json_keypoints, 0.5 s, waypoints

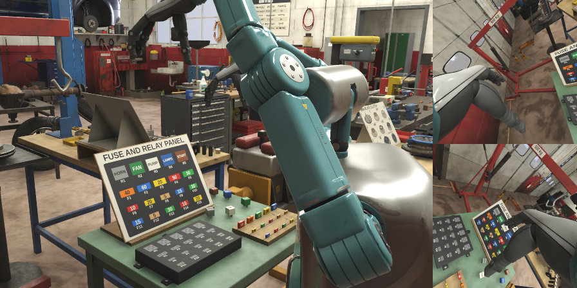R 373 -398 453, 0 0 -100, 100 -1 0, 96, tips 15 -12 123, 23 106 124, 6 106 125. L 454 -19 608, 10 0 -100, -100 0 -10, 96, tips 15 12 123, 21 -106 124, 4 -106 125. Base. Camera 171 824 639, 18 -95 -25, -98 -19 2
{"right": {"points": [372.5, -399.1, 572.9, 314.9, -397.7, 452.7, 430.9, -399.3, 453.1], "thumb": [15.1, -12.0, 123.1], "index": [23.3, 105.5, 124.3], "middle": [6.2, 106.3, 125.3]}, "left": {"points": [442.6, -19.0, 727.7, 396.5, -18.7, 602.7, 512.0, -18.6, 613.9], "thumb": [15.2, 12.0, 123.1], "index": [21.2, -105.7, 124.2], "middle": [4.1, -106.2, 125.3]}, "base": [0.0, 0.0, 0.000]}

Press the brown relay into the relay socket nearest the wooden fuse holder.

{"right": {"points": [421.8, -528.9, 451.6, 371.8, -506.3, 330.1, 480.9, -545.4, 333.3], "thumb": [15.0, -12.0, 123.1], "index": [22.7, 105.6, 124.3], "middle": [5.5, 106.3, 125.3]}, "left": {"points": [442.8, -19.4, 727.6, 396.7, -19.1, 602.5, 512.2, -19.0, 613.8]}}
